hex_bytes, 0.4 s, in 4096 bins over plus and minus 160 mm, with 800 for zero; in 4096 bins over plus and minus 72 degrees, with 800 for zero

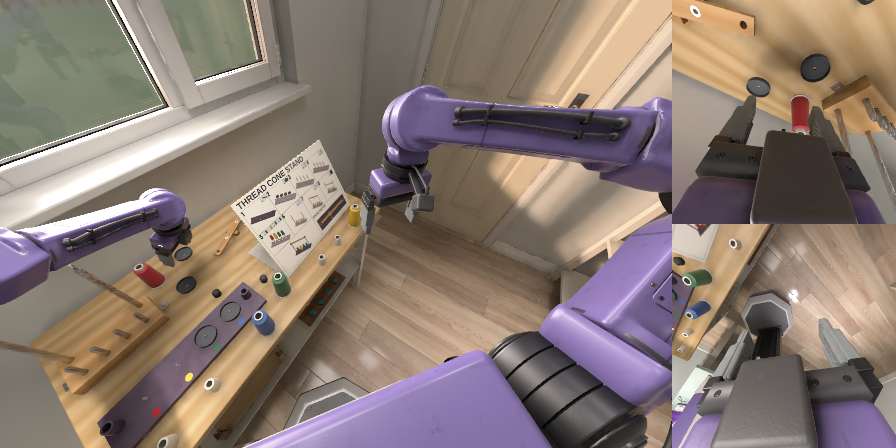R 112 353 317, 0 100 0, 95 0 31, 94. L -484 569 386, -35 94 4, -12 0 -99, 76. Base. Camera 695, 0 76 65, 100 0 0

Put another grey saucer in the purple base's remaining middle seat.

80080080080080080000062D661AE8974759B12311800800800
